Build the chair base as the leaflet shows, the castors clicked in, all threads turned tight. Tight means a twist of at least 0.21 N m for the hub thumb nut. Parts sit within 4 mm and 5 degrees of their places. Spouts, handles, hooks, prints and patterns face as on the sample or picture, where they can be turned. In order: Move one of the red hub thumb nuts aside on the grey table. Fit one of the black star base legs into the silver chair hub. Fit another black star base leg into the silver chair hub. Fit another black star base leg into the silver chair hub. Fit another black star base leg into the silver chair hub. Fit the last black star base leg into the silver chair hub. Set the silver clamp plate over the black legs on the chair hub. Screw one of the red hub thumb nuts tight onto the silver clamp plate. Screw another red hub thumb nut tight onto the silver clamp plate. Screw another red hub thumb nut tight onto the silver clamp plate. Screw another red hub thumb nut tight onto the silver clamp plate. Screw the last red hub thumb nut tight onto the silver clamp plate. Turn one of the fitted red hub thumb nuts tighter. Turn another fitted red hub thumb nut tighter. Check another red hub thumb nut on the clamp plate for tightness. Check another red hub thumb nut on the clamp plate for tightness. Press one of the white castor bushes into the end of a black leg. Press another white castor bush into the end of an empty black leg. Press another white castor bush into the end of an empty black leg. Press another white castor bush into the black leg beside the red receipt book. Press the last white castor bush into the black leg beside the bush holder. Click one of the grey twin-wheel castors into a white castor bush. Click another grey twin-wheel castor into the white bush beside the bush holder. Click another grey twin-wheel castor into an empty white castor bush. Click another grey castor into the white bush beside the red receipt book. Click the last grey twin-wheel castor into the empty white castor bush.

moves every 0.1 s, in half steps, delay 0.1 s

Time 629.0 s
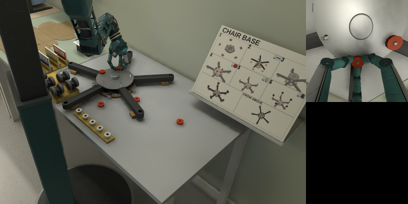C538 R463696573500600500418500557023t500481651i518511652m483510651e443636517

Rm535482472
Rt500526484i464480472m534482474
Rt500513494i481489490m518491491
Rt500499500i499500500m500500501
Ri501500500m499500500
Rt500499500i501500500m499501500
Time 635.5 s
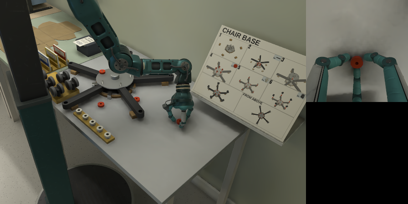C538 R540710487500600500488500599038t500472652i524514652m476514652e475636489

Rt500503500i498499500m502499500
R500500500t500504498i494497497m507496497
Rt500509495i486492492m514492492
Rt500515493i480489489m520488488
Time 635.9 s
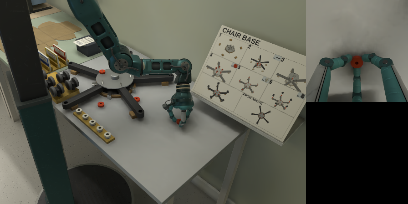C538 R540710487500600500488500599028t500478652i519511652m481511653e475636489

hold
Ri482490490
hold
hold
R500484500
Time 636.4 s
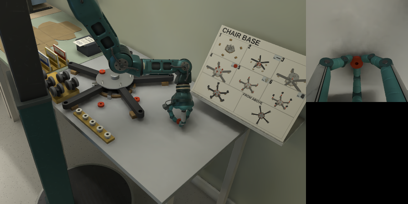C538 R540710487500600500488500599025t500479651i518510651m482510652e475636489

R500468500
R500450500
R498434500
R494416508500496500500
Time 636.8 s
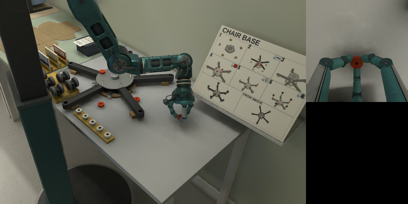C538 R540701487500600500488500599025t500479651i518510651m482510652e474637488

R484408520500492500500
R463422543500484500500
R443446564500474500500
R430472579500468502500
